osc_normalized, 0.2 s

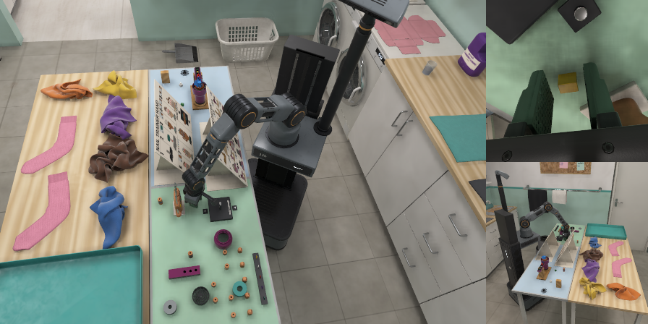R 480 -247 28, 0 0 -100, 100 5 0, 32. Base. Camera 1064 115 1347, -54 -16 -83, -37 92 7

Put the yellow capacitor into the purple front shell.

[0.000, -0.003, -0.037, 0.000, 0.000, 0.000, 0.32, 0.000, 0.000, 0.000]
